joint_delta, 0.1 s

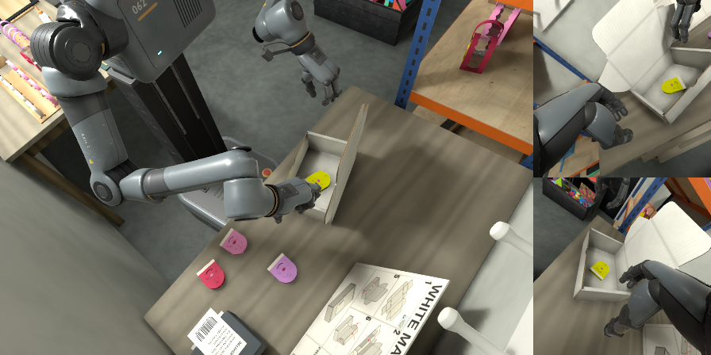R joints 14 30 -14 110 57 -83 -40, 528 -168 125, 4 -2 -100, 34 94 -1, 81, tips 16 -2 124, 28 95 125, 6 96 125, -13 40 66. L joints 17 63 -55 142 11 -77 74, 427 132 155, 1 -1 -100, -100 7 -1, 25, tips 17 -26 123, 25 -68 124, 6 -67 125, -13 -40 67. Torso joints 687. Base. Camera 741 -409 869, -37 32 -87, 82 55 -15

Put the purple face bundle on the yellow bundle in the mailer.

R519534546424585474393500t500500500i500500500m500500500r500500500 L500499499499499500500499t500500500i500500500m500501499r500500500 B500500500
